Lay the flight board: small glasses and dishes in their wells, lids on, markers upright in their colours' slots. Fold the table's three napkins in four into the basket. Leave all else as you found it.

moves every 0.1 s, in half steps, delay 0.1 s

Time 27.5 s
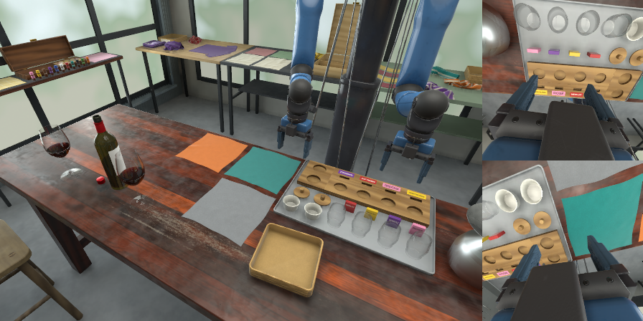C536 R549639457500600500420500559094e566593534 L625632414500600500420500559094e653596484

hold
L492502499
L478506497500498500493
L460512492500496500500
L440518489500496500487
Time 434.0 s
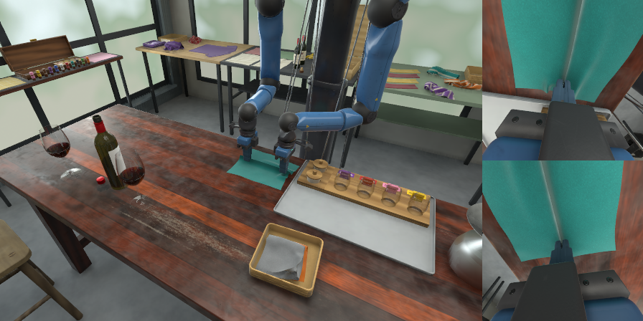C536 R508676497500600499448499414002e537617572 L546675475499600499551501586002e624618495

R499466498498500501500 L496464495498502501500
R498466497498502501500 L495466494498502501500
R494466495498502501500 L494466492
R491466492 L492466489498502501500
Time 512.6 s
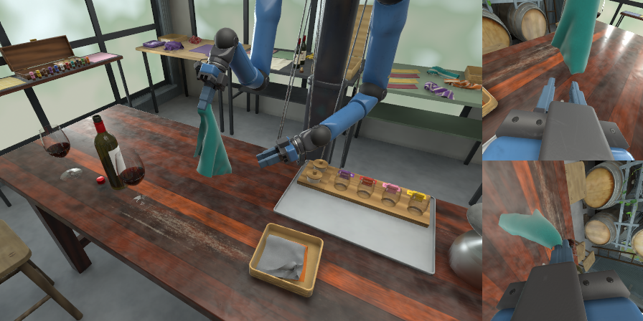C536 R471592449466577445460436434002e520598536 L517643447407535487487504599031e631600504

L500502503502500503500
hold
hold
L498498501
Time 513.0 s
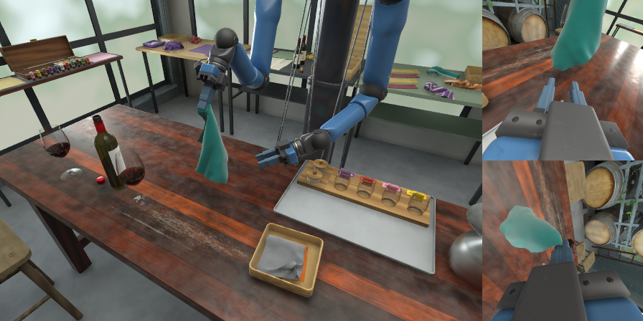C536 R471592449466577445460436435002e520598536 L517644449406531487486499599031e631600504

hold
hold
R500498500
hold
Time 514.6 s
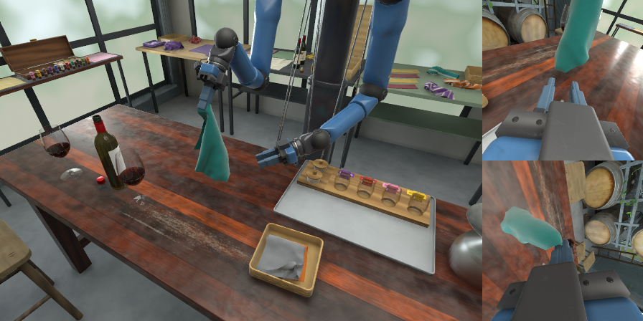C536 R471592449466577445460436435002e520598536 L516644449406531487486499599031e631600504

hold
hold
hold
hold
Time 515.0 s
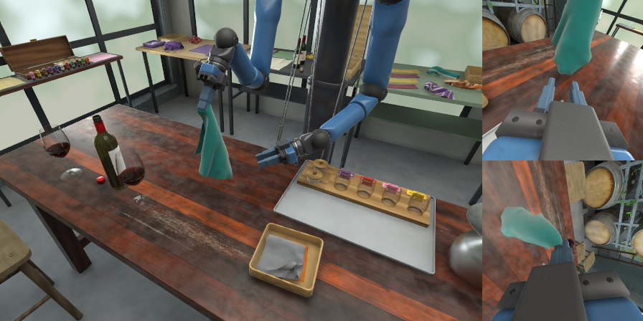C536 R471592449466577445460436435002e520598536 L516644449406531487486499599031e631600504

hold
hold
hold
hold
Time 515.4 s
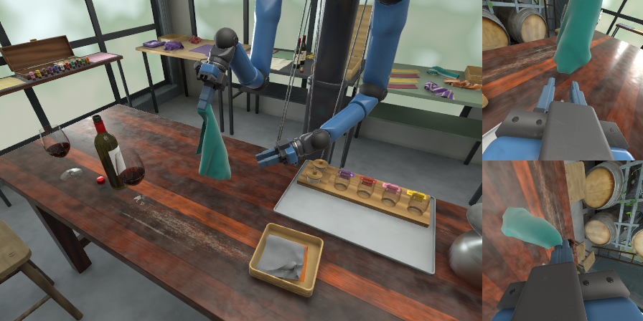C536 R471592449466577445460436435002e520598536 L516644449406531487486499599031e631600504

hold
hold
hold
hold
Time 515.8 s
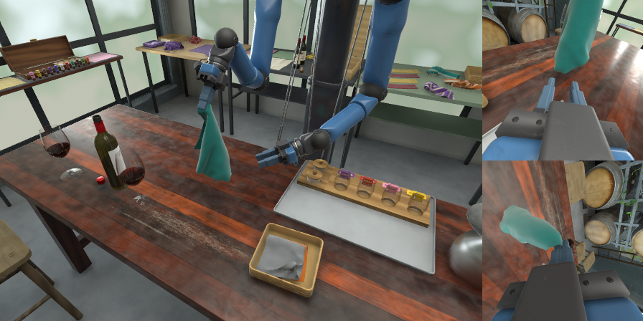C536 R471592449466577445460436435002e520598536 L516644449406531487486499599031e631600504

hold
hold
hold
hold
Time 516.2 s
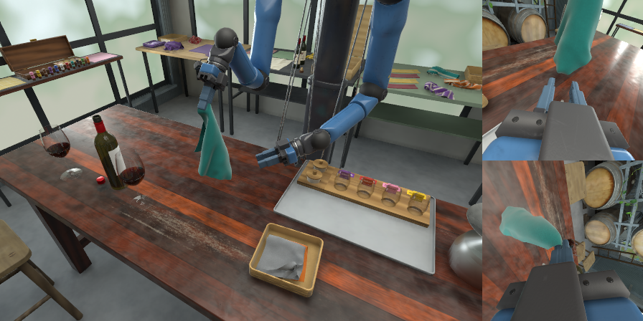C536 R471592449466577445460436435002e520598536 L516644449406531487486499599031e631600504

hold
hold
hold
hold
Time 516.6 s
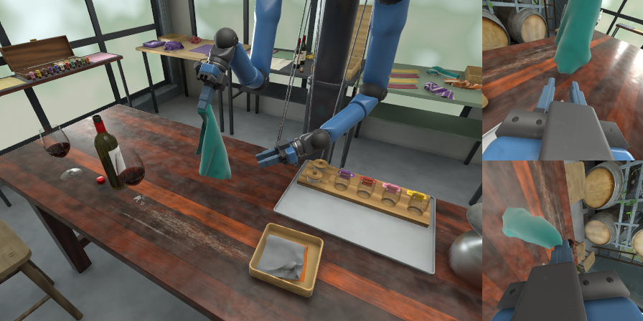C536 R471592449466577445460436435002e520598536 L516644449406531487486499599031e631600504

hold
hold
hold
hold
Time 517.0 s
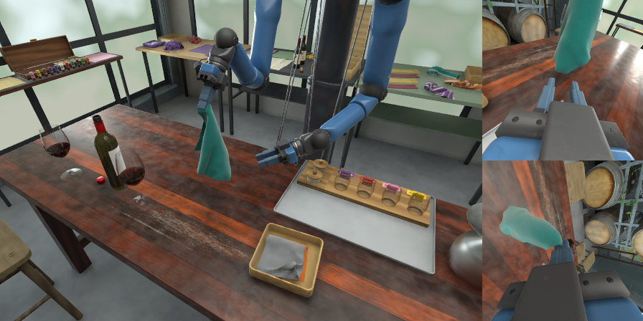C536 R471592449466577445460436435002e520598536 L516644449406531487486499599031e631600504

hold
hold
hold
hold
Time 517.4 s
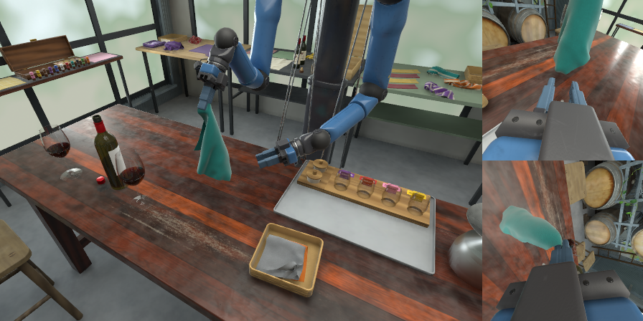C536 R471592449466577445460436435002e520598536 L516644449406531487486499599031e631600504

hold
hold
hold
hold
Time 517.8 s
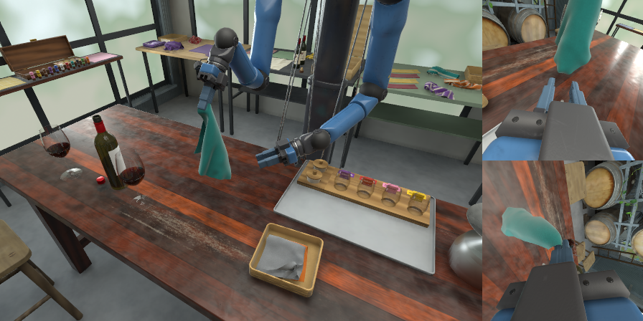C536 R471592449466577445460436435002e520598536 L516644449406531487486499599031e631600504

hold
hold
hold
hold
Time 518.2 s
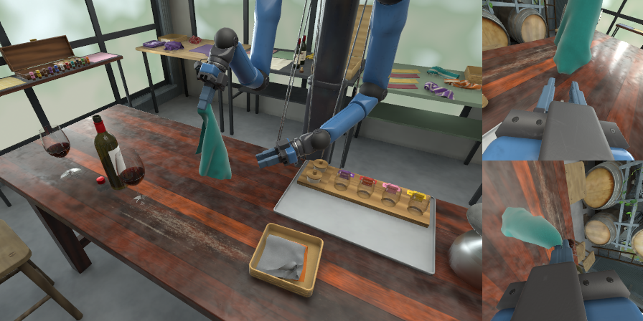C536 R471592449466577445460436435002e520598536 L516644449406531487486499599031e631600504

hold
hold
hold
hold
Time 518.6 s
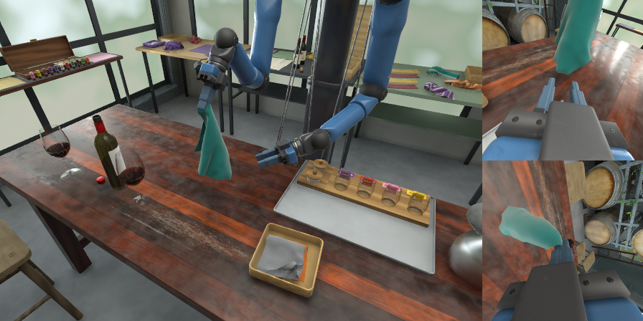C536 R471592449466577445460436435002e520598536 L516644449406531487486499599031e631600504

hold
hold
hold
hold
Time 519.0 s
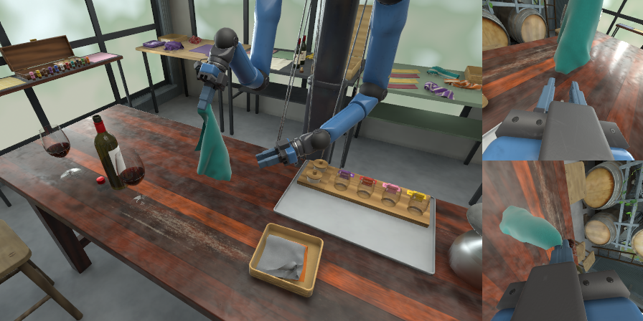C536 R471592449466577445460436435002e520598536 L516644449406531487486499599031e631600504

hold
hold
hold
hold
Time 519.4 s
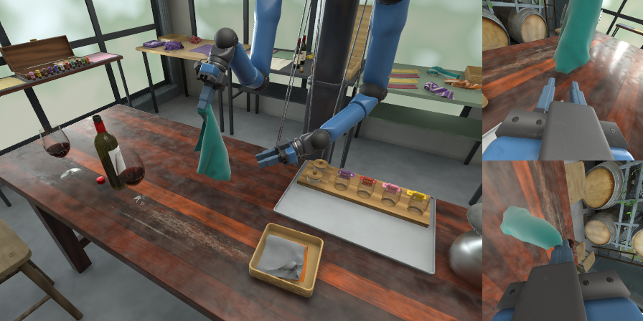C536 R471592449466577445460436435002e520598536 L516644449406531487486499599031e631600504

hold
hold
hold
hold
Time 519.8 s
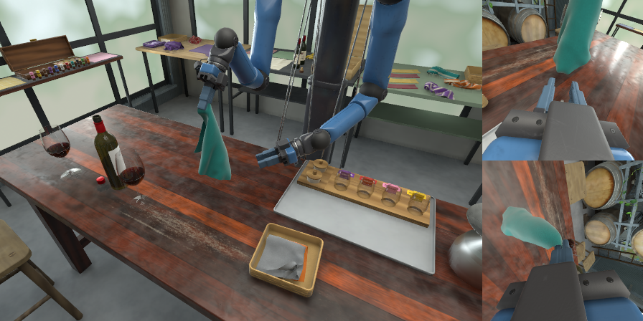C536 R471592449466577445460436435002e520598536 L516644449406531487486499599031e631600504

hold
hold
hold
hold
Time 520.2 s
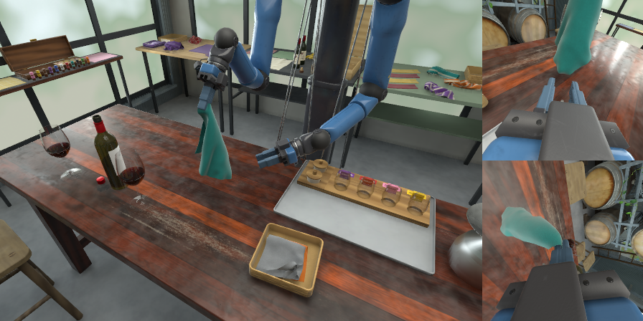C536 R471592449466577445460436435002e520598536 L516644449406531487486499599031e631600504

hold
hold
hold
hold
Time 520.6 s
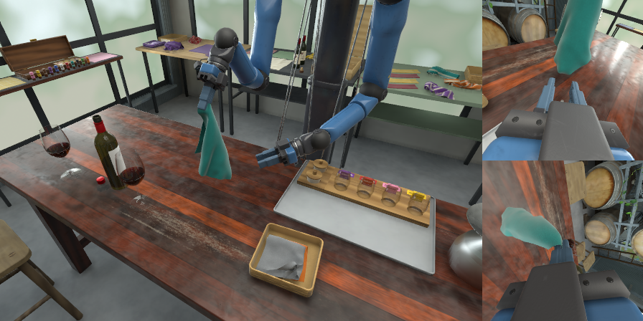C536 R471592449466577445460436435002e520598536 L516644449406531487486499599031e631600504

hold
hold
hold
hold
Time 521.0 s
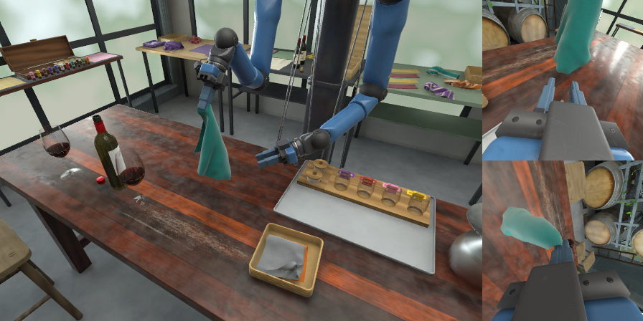C536 R471592449466577445460436435002e520598536 L516644449406531487486499599031e631600504

hold
hold
hold
hold
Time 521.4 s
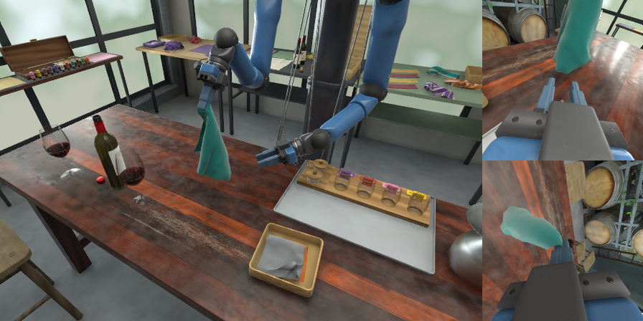C536 R471592449466577445460436435002e520598536 L516644449406531487486499599031e631600504

hold
hold
hold
hold
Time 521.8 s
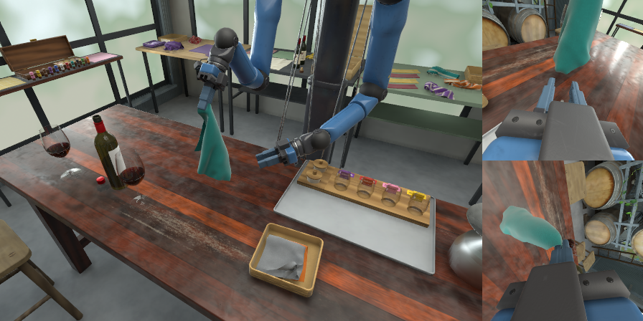C536 R471592449466577445460436435002e520598536 L516644449406531487486499599031e631600504

R498500504508502504500
R498502507516502508500
R496502505517502510500
R495502506517502510500
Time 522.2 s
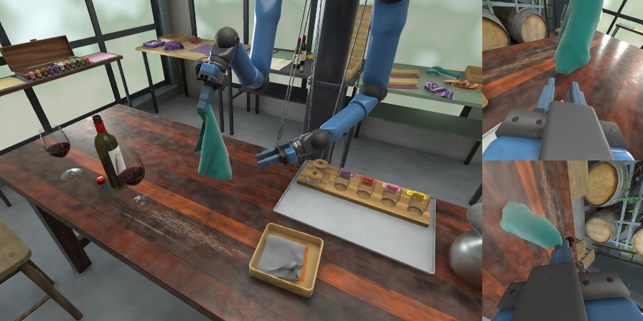C536 R471592450464579450462438431002e519598534 L516644449406531487486499599031e631600504

R496502508518502511500
R494500509518502511500
R496500508519502509500
R496500508519504509500
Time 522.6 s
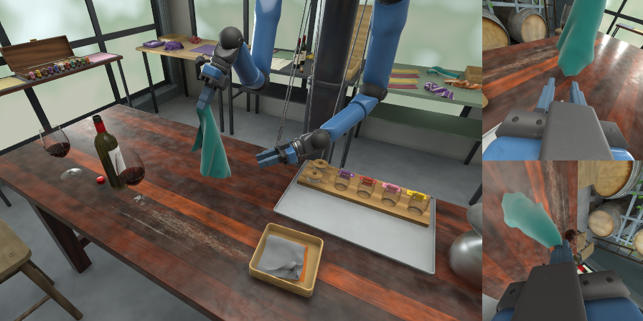C536 R469593452456581462465445424002e519597530 L516644449406531487486499599031e631600504

R496502508517502510500
R496502508517502510500
R496500508518502511500
R496498508518502511500
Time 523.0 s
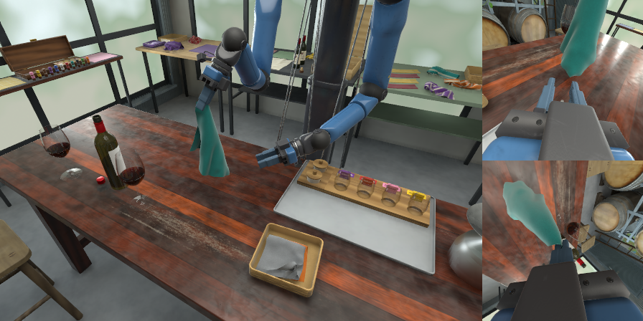C536 R468593453450582474467454418002e520596527 L516644449406531487486499599031e631600504

R496500508517504510500
R496500508517504510500
R495500506519502509500
R495498506519502509500
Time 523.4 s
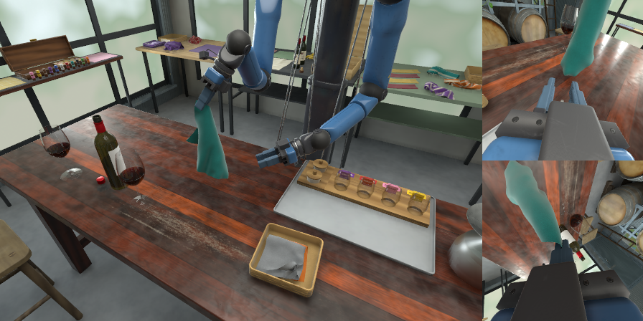C536 R468593455443581486469463413002e520594524 L516644449406531487486499599031e631600504

R496498508517502510500
R496500508518502511500
R496498508518502511500
R496498508517502510500
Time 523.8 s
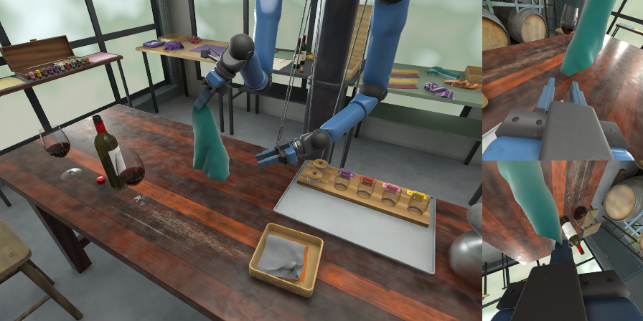C536 R466593457437577498470473409002e521593521 L516644449406531487486499599031e631600504

R496498508517502510500
R496498508517502510500
R496498508519504509500
R496498508519504509500
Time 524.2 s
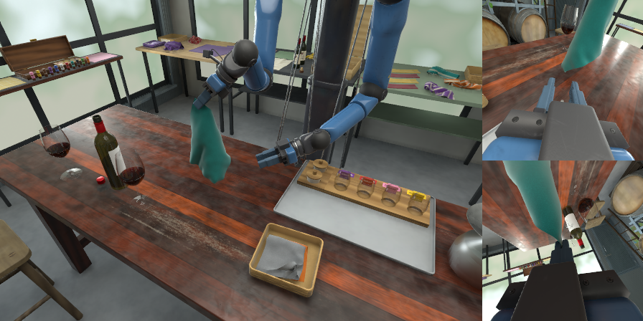C536 R465593458431572509470483406002e522593519 L516644449406531487486499599031e631600504

R498498507517502510500
R498498507518502511500
R496498508518502511500
R496498505516502508500
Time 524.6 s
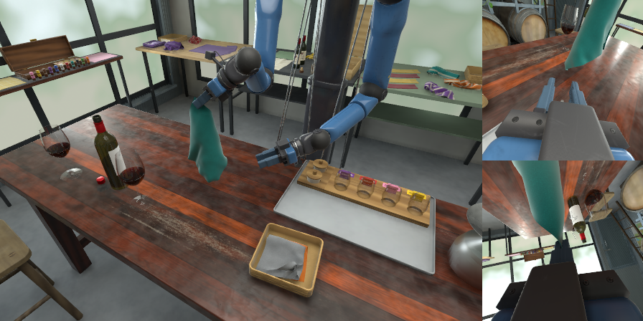C536 R465592460426564521469494405002e523592517 L516644449406531487486499599031e631600504

R498498504509500506500
R500498503504500502500
hold
R500500500
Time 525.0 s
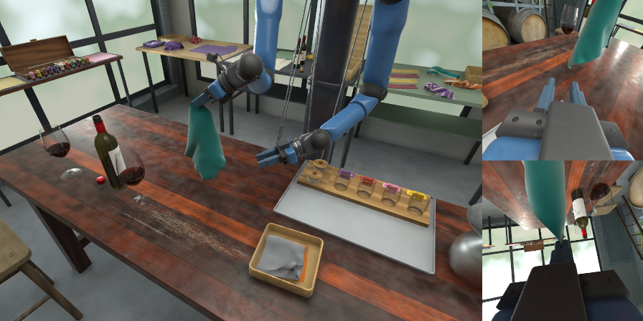C536 R464592461423559526468501405002e523592517 L516644449406531487486499599031e631600504

hold
hold
hold
hold
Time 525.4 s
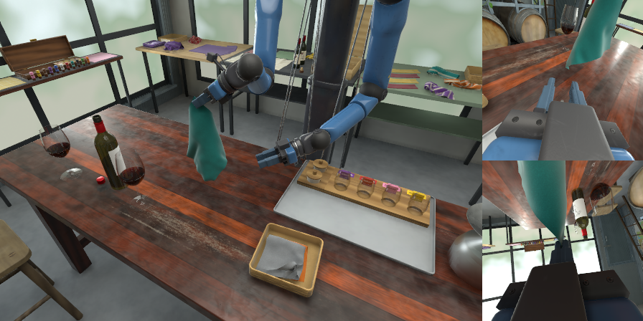C536 R464592461423559526468501405002e523591516 L516644449406531487486499599031e631600504

hold
hold
hold
hold
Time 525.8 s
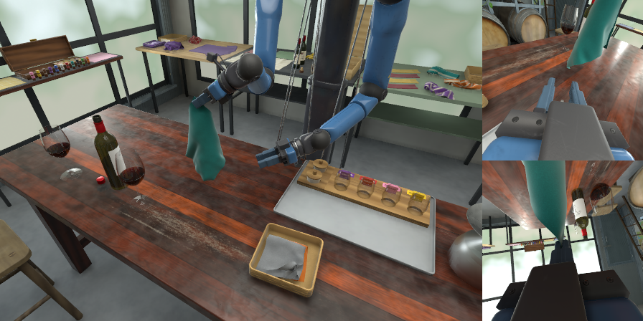C536 R464592461423559526468501405002e523591516 L516644449406531487486499599031e631600504

hold
hold
hold
hold
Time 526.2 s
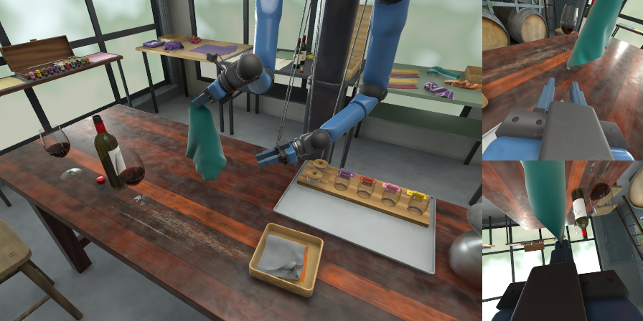C536 R464592461423559526468501405002e523591516 L516644449406531487486499599031e631600504

hold
hold
hold
hold
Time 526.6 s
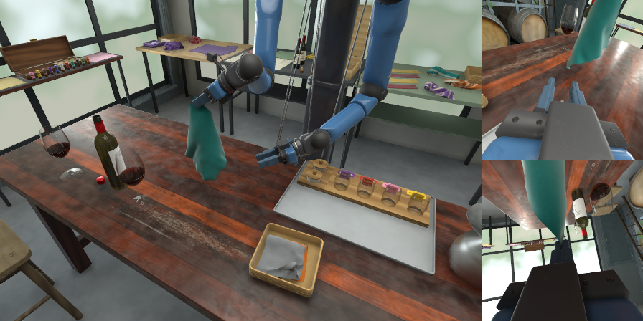C536 R464592461423559526468501405002e523591516 L516644449406531487486499599031e631600504

hold
hold
hold
hold
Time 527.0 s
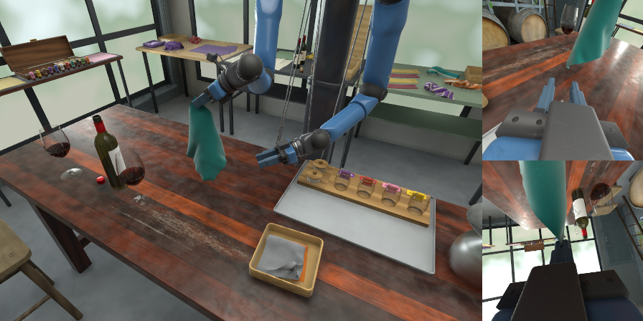C536 R464592461423559526468501405002e523591516 L516644449406531487486499599031e631600504

hold
hold
hold
hold
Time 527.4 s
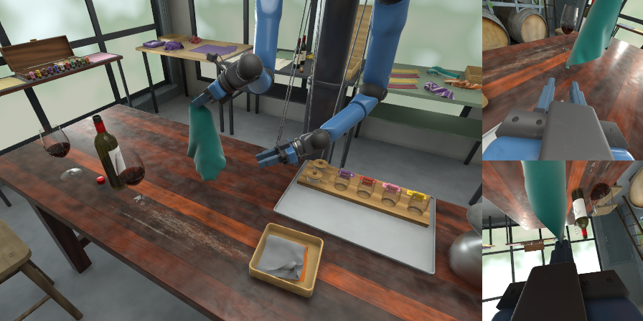C536 R464592461423559526468501405002e523591516 L516644449406531487486499599031e631600504

hold
hold
hold
hold
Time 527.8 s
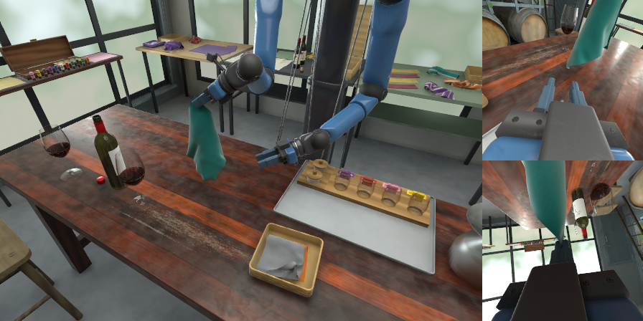C536 R464592461423559526468501405002e523591516 L516644449406531487486499599031e631600504

hold
hold
hold
hold
